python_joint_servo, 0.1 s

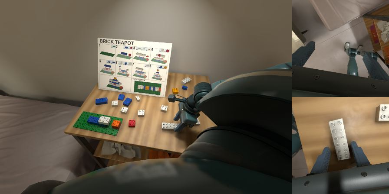R joints 67 104 -108 135 -113 44 -11, 243 -356 42, 18 19 -97, 72 -70 -1, 48. L joints 119 64 -107 96 103 -98 31, 452 363 297, 0 0 -100, 0 -100 0, 110. Torso joints 396. Base. Head -39 46. Camera 92 -51 545, 54 -44 -72, -63 -78 0
right.servo_j([1.173, 1.814, -1.882, 2.348, -1.970, 0.762, -0.186])
right.gripper.move(0.048)
left.servo_j([2.075, 1.113, -1.870, 1.671, 1.803, -1.705, 0.541])
left.gripper.move(0.110)
torso.move(0.396)
base.move(0.000, 0.000, 0.000)
head.move(-0.680, 0.805)

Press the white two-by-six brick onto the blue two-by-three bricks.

right.servo_j([1.152, 1.777, -1.913, 2.316, -2.015, 0.719, -0.157])
head.move(-0.678, 0.805)
